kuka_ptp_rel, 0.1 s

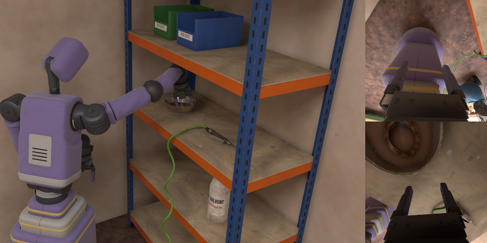R joints -48 132 57 46 102 -81 -17, 498 -405 868, 23 -17 -96, 17 -96 21, 57. L joints 12 0 -52 112 -1 -111 51, 224 -28 573, 0 0 -100, 0 -100 0, 68. Torso joints 158. Camera -1125 -733 1526, 89 18 -41, 22 -97 4

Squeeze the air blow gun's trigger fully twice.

R: PTP_REL {A1 0.81, A2 -0.90, A3 -1.80, A4 -0.61, A5 -1.66, A6 -3.19, A7 -7.33}
R: GRIP(61.3)
